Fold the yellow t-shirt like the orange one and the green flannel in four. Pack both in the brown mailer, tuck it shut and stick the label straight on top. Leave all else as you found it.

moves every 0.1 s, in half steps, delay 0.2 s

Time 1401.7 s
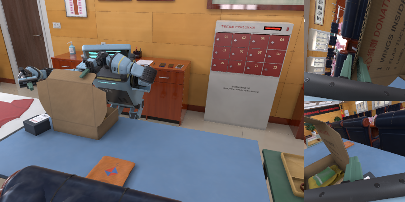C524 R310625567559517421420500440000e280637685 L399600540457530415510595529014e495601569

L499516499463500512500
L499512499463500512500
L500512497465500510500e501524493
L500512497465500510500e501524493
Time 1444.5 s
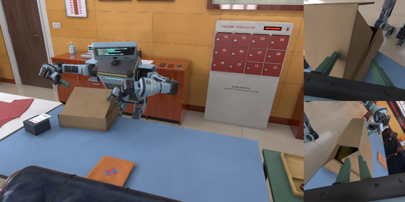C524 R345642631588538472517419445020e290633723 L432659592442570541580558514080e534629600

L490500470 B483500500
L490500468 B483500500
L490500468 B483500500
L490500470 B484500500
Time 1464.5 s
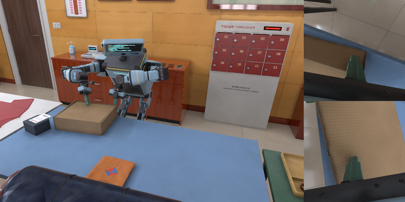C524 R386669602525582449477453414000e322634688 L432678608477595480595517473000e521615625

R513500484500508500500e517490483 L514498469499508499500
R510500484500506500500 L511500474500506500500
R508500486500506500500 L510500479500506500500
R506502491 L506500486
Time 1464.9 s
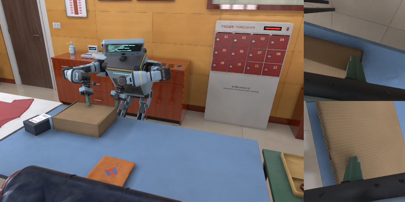C524 R388669598522582447472453416000e325633685 L435678601476595481593517467000e524615626

L503500489
R501500499
hold
hold
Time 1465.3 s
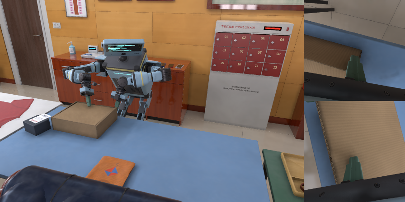C524 R389669597521582447471453417000e326633684 L436678599476595481592517465000e524616626

hold
R494484500494494494500 L504484507499502501500
R490468501489486489500 L509470511499504501500
R486462503486482486500 L507466513497504500500
R484466502484480485500 L504470510497504500500
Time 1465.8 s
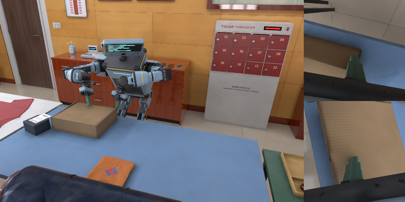C524 R388665597527579444473451417000e324633686 L437675600475595481592517464000e526614627

R482470499482482485500 L504472504496504501500
R480472497480484486500 L501474501496506501500
R476474496479486487500 L499474499494508503500
R472474492479490487500 L496474496494508503500
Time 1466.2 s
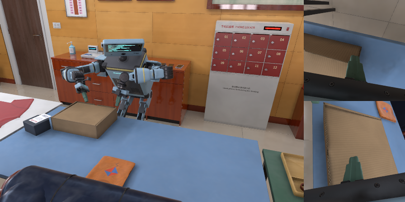C524 R385659597541568440478444420000e319636691 L438669601474594479591517461000e528612628

R466474489477492486500 L496474493493510501500
R463474486476494487500 L496474493493510501500
R460476486476498490500 L496476493492508503500
R460476486474502492510 L496478490492508503500
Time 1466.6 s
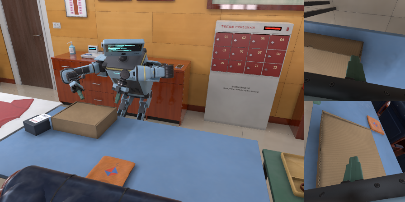C524 R378653595552553433477433429000e315641698 L437664600471593476587516454000e529611628

R457480486475504495507 L496482490494508503500
R456482485476504496505 L496484490494508503500
R456486485476506496500 L494486492493510501500e503494503
R459490485476508496505 L493488490492510503500e500492503
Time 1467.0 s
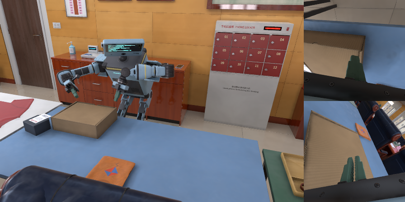C524 R369648592554537424473422444004e312646703 L436659598467591474584515448000e530610629

R459494488477510497500 L493492490492508503500
R458498489477512500504e493512518 L494492489493508501500
R456502490480512503500 L491492489494510503500
R455504492482514504503 L490494487494510503500
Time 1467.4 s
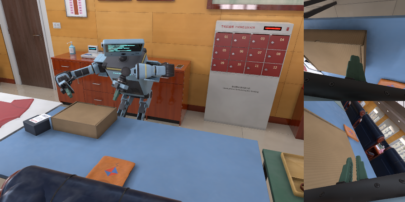C524 R358646589548519414468413462014e310651709 L434656596463588471579513440000e530609629

R452508492482518504500 L490494487492508503500
R452512492484520504503 L490492487492508503500
R450512493486520506500 L490492487493508501500
R452512492486520509503 L489494486493508501500
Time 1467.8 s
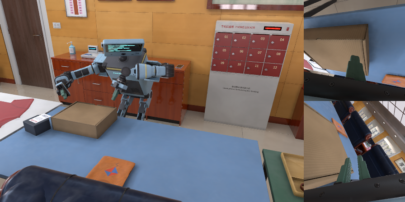C524 R349648587538510408468408477020e309652712 L432655593459586469575512435000e530610629

R452514492487522510500 L486494486494510503500
R455518492490524510503 L486494483493510504500
R458518492490526510500 L486496483492508503500
R460518492492526511503 L486496483493508501500
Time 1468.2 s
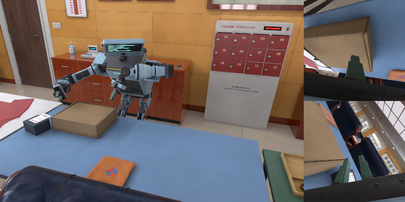C524 R339651586522503403471405491026e311660714 L429654590455584468570510429000e529610628

R467520490496526513500 L484494485493508501500
R474520489497524514504 L484494485492508503500
R480522489499524516500e559562480 L484496482493508504500
R484522490500524514503e571566477 L483498480494510503500
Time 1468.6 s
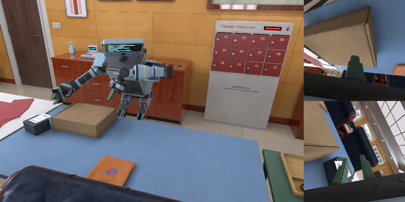C524 R331655584504500400479402500033e319676713 L426653587452581466565507424000e527611628

R490522490503522514500e585566471 L483498483493508501500
R493518490504520513500e611568461 L486496486494506503500
R493522493506518511500e643564452 L486496486494506503500
R491530494507514510500e654548450 L486498483494508503500
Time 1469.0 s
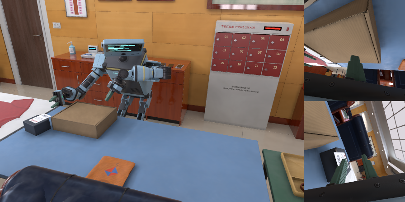C524 R327659582487500401490401501036e333689708 L422652583448578465560504420000e524613627

R491534494507512510500e652524448 L484498482493508501500
R496540493507508507500e611506461 L481498482493508501500
R500540492507504504500e562500480 L480498480494508503500
R499524496506502503500 L487500487496504501500
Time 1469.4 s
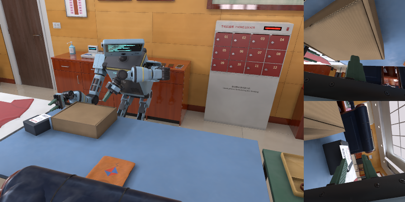C524 R325668581477505403497400495036e369699696 L418651579444575465555501416000e521614625

R500506497501502501500
L500498500
hold
R500500500
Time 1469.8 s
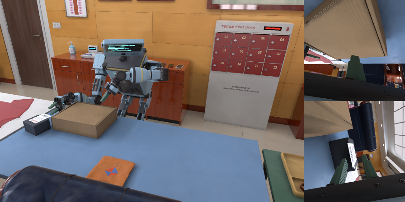C524 R325671580476507403498400493036e372699695 L416651577443574464553500415000e520615625

L500502500
R500502500e500490506 Le500492500
Re499482510 L500502500e500486503
Re497478511 Le500484503
Re499476513 Le499484501
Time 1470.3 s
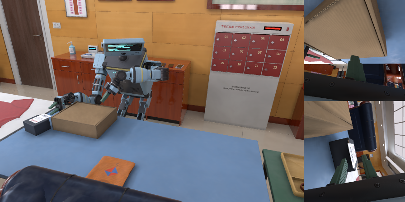C524 R325671580476507403498400493036e372699695 L417651577443574464553500415000e520614625

Re497472514 L499502499e500480503
Re496470516 Le499480501
Re494468514 Le500480503
Re496468513 Le500480503
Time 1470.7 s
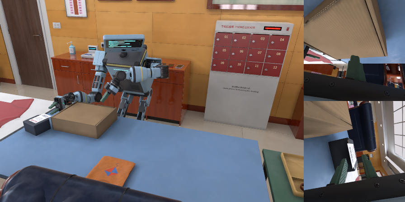C524 R325671580476507403498400493036e372693698 L416651577443574464553500415000e519610626

R499500499e494470511 L501500499e500480503
Re494474509 Le499482501
R499500501e496480507 L500500500e499486501
Re497484506 L500498500e499490501
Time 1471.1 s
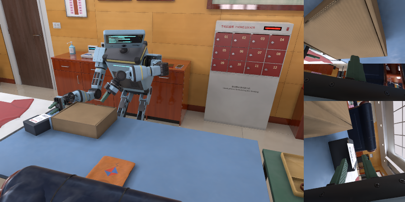C524 R325671580476507403498400493036e370685701 L417652577443574464553500415000e519605626

R500498500 Le500494500
hold
hold
hold
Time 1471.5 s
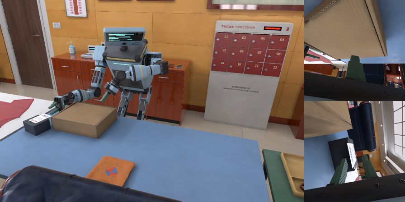C524 R325671580476507403498400493036e370683702 L417652577443574465553500415000e519603626

hold
hold
R499506490500498500497
R496514482501496499494
R491516475503496500500
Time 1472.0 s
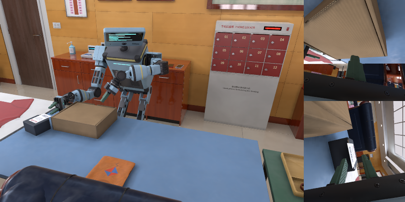C524 R325671580476507403498400493036e370683701 L417651577443574464553500415000e519603626

R490512470503496500494
R491508469
R491504469500498500496
R494502475
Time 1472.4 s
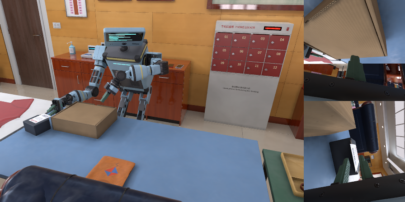C524 R324674575478508403498400492024e365679699 L417651577443574464553500415000e519603626

R494500480
hold
hold
R500502500
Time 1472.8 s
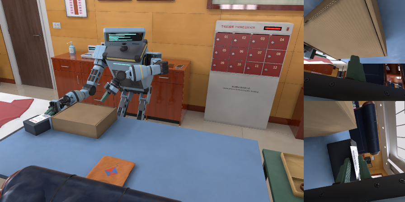C524 R322675569479508402498400492020e360674694 L417651577443574464553500415000e519603626

hold
hold
R500498500500500500492
R500496500500500500480
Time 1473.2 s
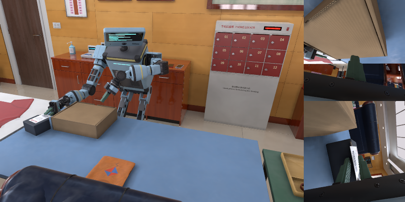C524 R322675569479508403498400492020e360674694 L417651577443574464553500415000e519603626

hold
hold
hold
hold
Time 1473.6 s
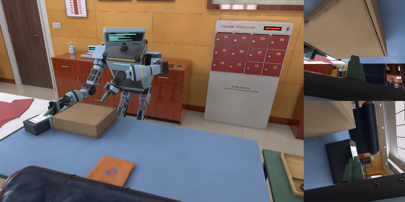C524 R322674569479508403498400492000e360674694 L417651577443574464553500415000e519603626

hold
R501500501
R501498504
R504496507
R506494508
